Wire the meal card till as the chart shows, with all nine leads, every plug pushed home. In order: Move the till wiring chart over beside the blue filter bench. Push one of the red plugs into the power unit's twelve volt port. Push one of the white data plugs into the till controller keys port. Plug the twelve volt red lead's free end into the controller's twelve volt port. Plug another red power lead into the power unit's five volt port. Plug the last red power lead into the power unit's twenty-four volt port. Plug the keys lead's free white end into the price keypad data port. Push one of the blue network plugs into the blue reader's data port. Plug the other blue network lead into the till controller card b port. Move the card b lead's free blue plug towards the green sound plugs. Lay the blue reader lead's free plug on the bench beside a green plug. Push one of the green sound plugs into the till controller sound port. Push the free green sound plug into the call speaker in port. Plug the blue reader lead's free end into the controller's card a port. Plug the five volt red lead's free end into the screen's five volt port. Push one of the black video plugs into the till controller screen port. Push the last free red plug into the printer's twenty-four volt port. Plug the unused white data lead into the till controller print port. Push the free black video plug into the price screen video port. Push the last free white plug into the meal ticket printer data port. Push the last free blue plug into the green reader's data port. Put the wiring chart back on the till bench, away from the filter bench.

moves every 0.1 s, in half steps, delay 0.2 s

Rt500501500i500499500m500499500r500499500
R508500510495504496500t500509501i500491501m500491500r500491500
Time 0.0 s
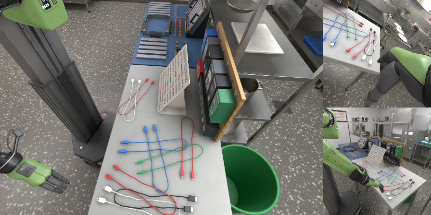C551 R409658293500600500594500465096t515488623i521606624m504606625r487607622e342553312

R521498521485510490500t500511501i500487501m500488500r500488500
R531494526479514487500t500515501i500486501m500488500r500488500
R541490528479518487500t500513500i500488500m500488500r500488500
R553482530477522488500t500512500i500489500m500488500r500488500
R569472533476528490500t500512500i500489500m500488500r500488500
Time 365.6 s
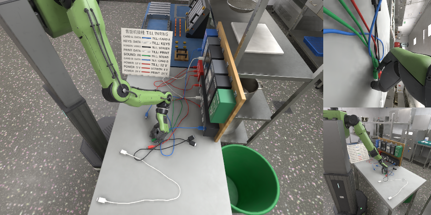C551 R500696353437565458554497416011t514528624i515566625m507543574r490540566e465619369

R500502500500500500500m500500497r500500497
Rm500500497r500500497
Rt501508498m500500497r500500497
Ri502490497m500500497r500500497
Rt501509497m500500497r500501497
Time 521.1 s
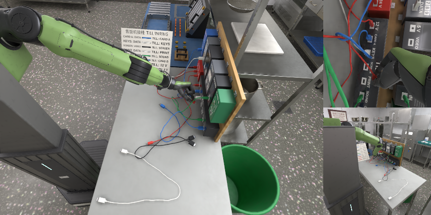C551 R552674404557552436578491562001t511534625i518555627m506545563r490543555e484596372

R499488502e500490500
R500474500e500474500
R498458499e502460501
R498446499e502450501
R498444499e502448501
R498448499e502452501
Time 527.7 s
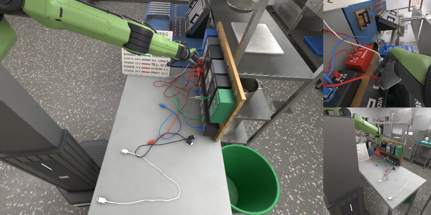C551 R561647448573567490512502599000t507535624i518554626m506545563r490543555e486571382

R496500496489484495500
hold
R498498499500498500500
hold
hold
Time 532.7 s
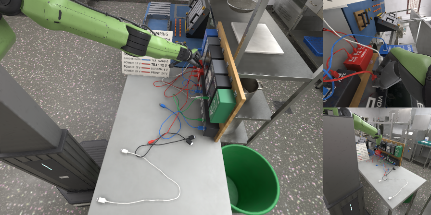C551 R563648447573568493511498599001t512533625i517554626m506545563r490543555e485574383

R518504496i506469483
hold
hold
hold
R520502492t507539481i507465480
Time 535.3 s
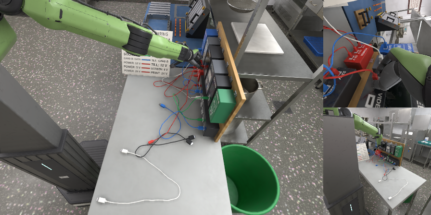C551 R564647446573568493511500599011t514527625i516563625m506543565r490542558e485573382

R496492500500500500500i500499501m500500503
R491486500497502501500t501501500m500500502r500499504
R484478501496504503500i500498500m500500502
R477472502495504502500t501497500i500502500m500500502
R470476503493510496500i500503500m500500502
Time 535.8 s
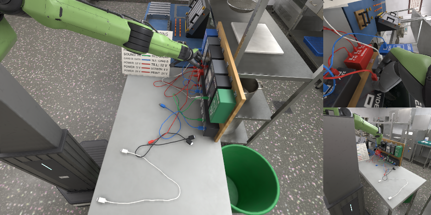C551 R563646446572569491511501599012t515528624i515567625m507542571r490541565e487567382

R462484499494516490500t500497500m500501502
R463490488495520484500
R467494477495522479500m500501501
R468502466496520482500
R463510459493516487500
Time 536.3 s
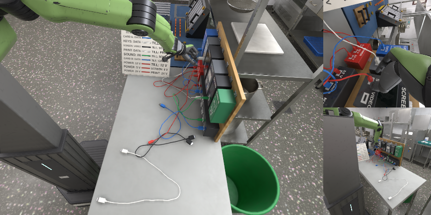C551 R555641445576561478525505597017t515525624i515569625m507543574r490541566e490556386

R460516455491514491500
R459518457492512494500
R460520460492508498500
R460522460493508501500
R459522457493508501500
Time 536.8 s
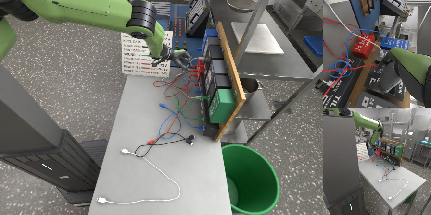C551 R544643433577552464538508592017t515524624i515570625m507543574r490541566e490558382

R458520459493506501500
R459518457494504504500
R461518458494506504500
R460516460492506503500
R458514459492508503500
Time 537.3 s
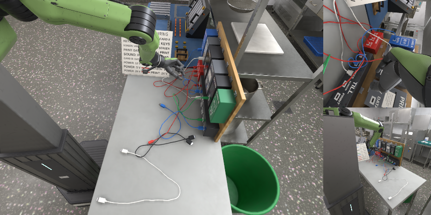C551 R534648423575551457542513590017t515524624i515570625m507543574r490541566e489559379

R457514456492510503500
R456516453492512503500
R454516450492512503500
R453518447491510504500
R451520442490512506500
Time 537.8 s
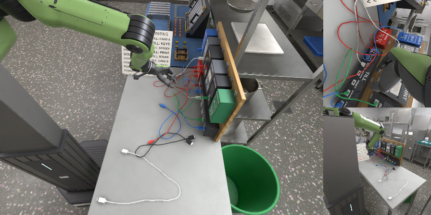C551 R523652410570548448549520585017t515524624i515570625m507543574r490541566e488564372

R446522437489512508500
R442522433489512508500
R439522429488514510500
R438522427488516510500
R437522426488516510500
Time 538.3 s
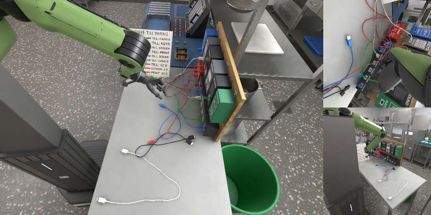C551 R508658394561547437556530577017t515524624i515570625m507543574r490541566e484570361

R438522427487516512500
R439520429489516513500
R446516437490514511500
R454514448491512509500
R470510467495508506500
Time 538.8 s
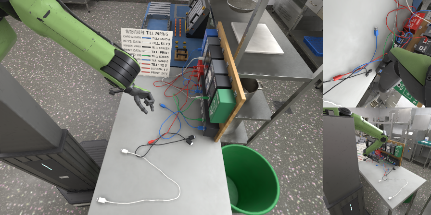C551 R489663372546545423563545563017t515524624i515570625m507543574r490541566e474578345

hold
hold
hold
R500500500
hold
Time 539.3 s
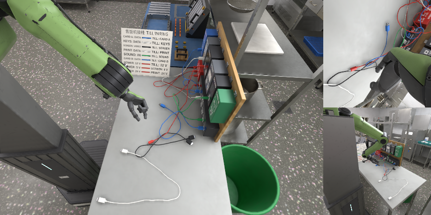C551 R484665366541544420564549559017t515524624i515570625m507543574r490541566e472579342

R504496506501500498500t500497500i500502500
R522488527505498494500
R543480548511496487500t500498500
R555474564515494483500
R560470573518494482500
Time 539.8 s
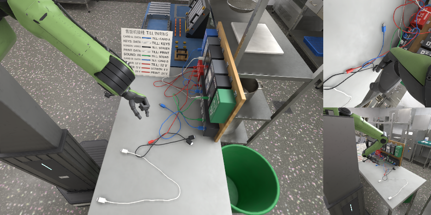C551 R489663371544545422566543562020t515522624i515571625m507543574r490541566e475578346

R561468575518494482500
R561466575518494482500
R557464573518494482500
R554464570517494484500
R552464566516494486500
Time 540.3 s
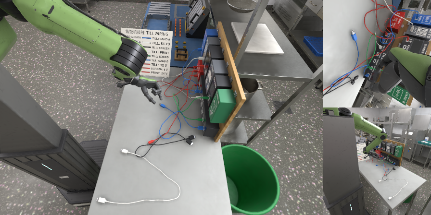C551 R506655392556548433567520571020t515522624i515571625m507543574r490541566e483571360

R547464562514494485500
R543466557513494487500
R538468553513496488500
R534468548510496489500
R527472540508496493500
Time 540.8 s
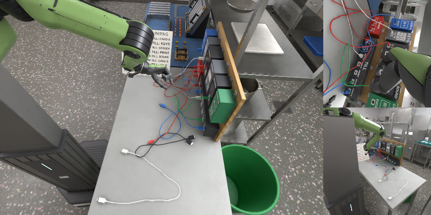C551 R518647407565549442565503576020t515522624i515571625m507543574r490541566e487566370

R513484522504498496500
hold
hold
hold
R500500500 B498500499
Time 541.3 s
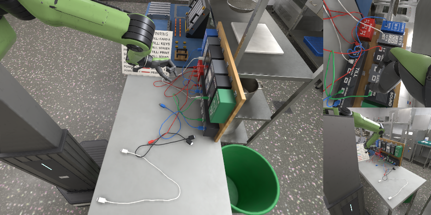C551 R522642414568548445564497577020t515522624i515571625m507543574r490541566e488563374

B489500495
B475500488
B460501480
B450501475
R500500485 B445501474
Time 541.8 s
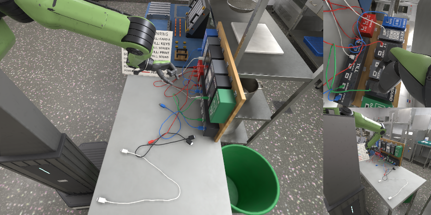C551 R525642401566548443567497575020t515522624i515571625m507543574r490541566e490563360

B445501474
B451501476
B461501481
R499500508 B475501488
R499500508
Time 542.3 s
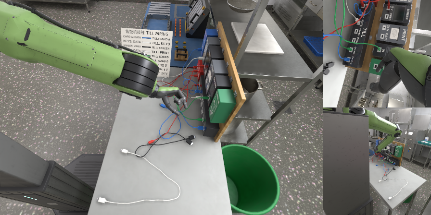C551 R530642356561549437573496568020t515522624i515571625m507543574r490541566e491563322

hold
hold
hold
hold
hold
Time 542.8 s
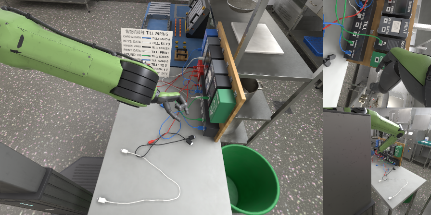C551 R531642355561548437573497568020t515522624i515571625m507543574r490541566e491563319

hold
hold
R499500504500500500500
R500504500
R499512497e500514500
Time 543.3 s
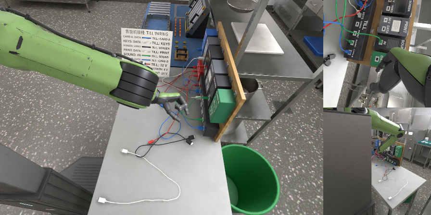C551 R531642354560548437574497568020t515522624i515571625m507543574r490541566e491563319

R499524497e500526500
R499538502e500538500
R501548503e499546497
R499556502e496554494
R498554499e498552495
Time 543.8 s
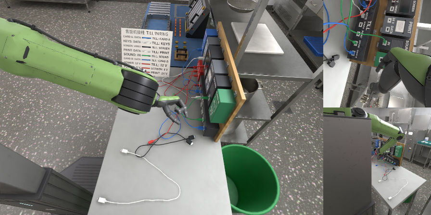C551 R531650354560549437574497568020t515522624i515571625m507543574r490541566e491571319

R498550499e499548497
R497546501e500544500
R497544501e500544500
R499546502e500544500
R499548502e499546497
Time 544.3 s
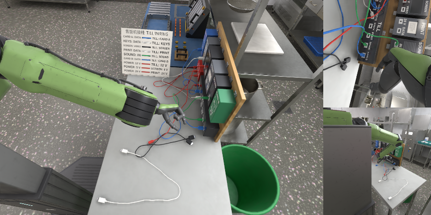C551 R531663353560549437574497567020t515522624i515571625m507543574r490541566e491584318

R499548502e499546497
R498546499e500544500
R498546499e500544500
R499546502e498546499
R499542502e500542500
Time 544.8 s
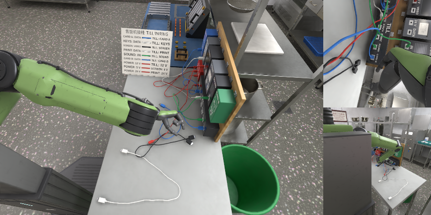C551 R531675353560549437574497567020t515522624i515571625m507543574r490541566e491594318

R497532501e502534505
R498518499e501520503
R500504500
hold
hold
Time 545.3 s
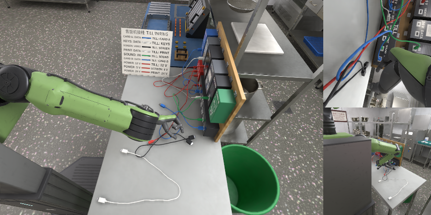C551 R531683354560548437574496568020t515522624i515571625m507543574r490541566e491604319

hold
R520502496503494499500
R542502494507490498500
R551504494507490498500
R548508496506490502500
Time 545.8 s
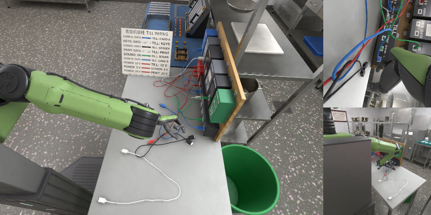C551 R534683353563549439571495570020t515522624i515571625m507543574r490541566e492602320

R537520496505492510500
R524530498506494515500
R511522498504496512500
hold
hold
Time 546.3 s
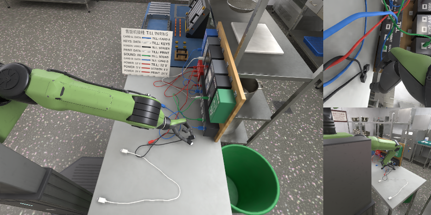C551 R544688352563557447566496575020t515522624i515571625m507543574r490541566e494595324

hold
hold
R506510489501500504500t500503500i500497500
R512520479501500509500t500505499i500496499r500500499
R511522481501500509500t500502500i500498500r500499500
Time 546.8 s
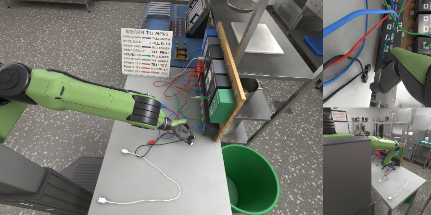C551 R544689352563557447566496575020t515522624i515571625m507543574r490541566e494595324

R508518488503500510500t500504499i500496499r500500499
R504512495t500499501i500500501r501500500
R501506498502500505500t500504499i500496499
R496506499t500498501i500502501r500500501
R493504495
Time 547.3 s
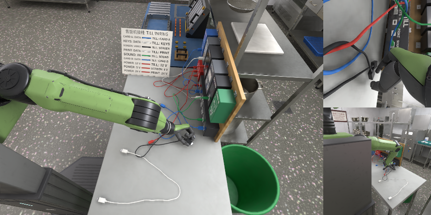C551 R546694349558564449566500575014t515526624i516567625m507543574r490540566e494596322

R487504494
R486504491497502501500
R487506494i500499500
R489508496499500502500
R488508498501500504500
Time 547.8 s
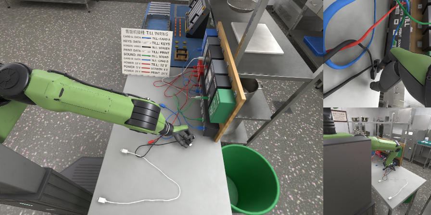C551 R544695347557564448567501574017t515524625i515570626m507543574r490540566e493596321

R490508499i501498499
hold
hold
hold
Ri500501501
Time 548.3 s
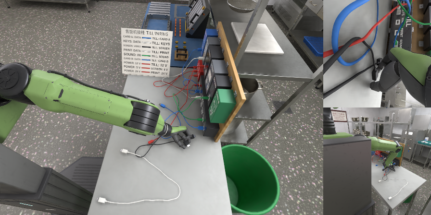C551 R542696347556565448567502574016t515524625i515567625m507543574r490540566e493597320

Rt500501500i500501501
R499498508499504496500
R499496516498508493500i500502500
R497500516i500501500
R496502511500502500500
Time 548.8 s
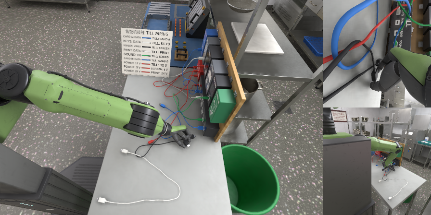C551 R542696348556563446569501572016t515525625i515569626m507543574r490540566e492601317

hold
Ri500499500
R501500503t500506500i500495500
Ri500494500
Rt500506500i500494500
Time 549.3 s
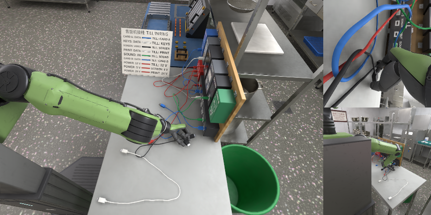C551 R541696350555563445570500571016t515525625i515569626m507543574r490540566e491603317

Rt501506500i501494500
Rt501502499i501497499
Rt501508497i501492497m500500499r500500499
Rt501513495i502486495m500500497r500500497
Rt501517495i502484495
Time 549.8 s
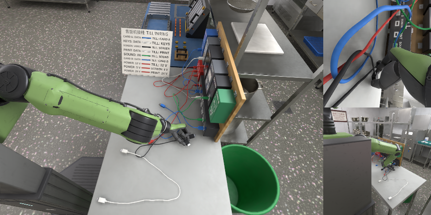C551 R541696350555563445570500571008t515531625i515563625m507543574r490540566e491603317

Rt501511497i502490497m500500497r500500497
Rt501507498i501494498m500500497r500500497
Rm500500497
Rm500500497r500500497
Rm500500497
